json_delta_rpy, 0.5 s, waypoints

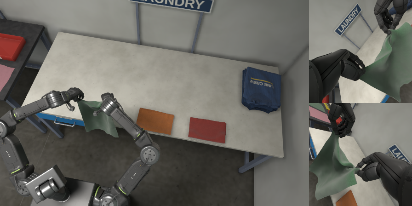R 551 -73 1283, 8 4 -100, 86 50 9, 0, tips 13 42 101, 22 52 106, 3 41 102, -11 42 103, -23 43 92. L 551 83 1282, 8 -2 -100, -95 31 -9, 0, tips 15 -37 101, 19 -51 106, 3 -49 104, -10 -44 103, -23 -45 92. Base. Camera 8 -414 2467, 45 6 -89, 17 -98 2

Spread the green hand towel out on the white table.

{"right": {"position": {"x": 0.0, "y": -3.9, "z": -39.9}, "thumb": {"thumb_x": 2.7, "thumb_y": 18.7, "thumb_z": -10.8}, "index": {"index_x": -4.9, "index_y": -19.4, "index_z": -7.8}, "middle": {"middle_x": 0.2, "middle_y": -1.6, "middle_z": -0.9}, "ring": {"ring_x": 0.0, "ring_y": -0.1, "ring_z": 0.0}}, "left": {"position": {"x": 0.7, "y": -2.4, "z": -47.3}, "rotation": {"roll": 0.0, "pitch": 0.1, "yaw": 0.5}, "thumb": {"thumb_x": 1.1, "thumb_y": -19.0, "thumb_z": -10.1}, "index": {"index_x": -2.1, "index_y": 17.5, "index_z": -7.3}, "middle": {"middle_x": 1.0, "middle_y": 5.9, "middle_z": -3.0}, "ring": {"ring_x": 0.0, "ring_y": -0.4, "ring_z": 0.0}, "little": {"little_x": 0.0, "little_y": 0.1, "little_z": 0.0}}}
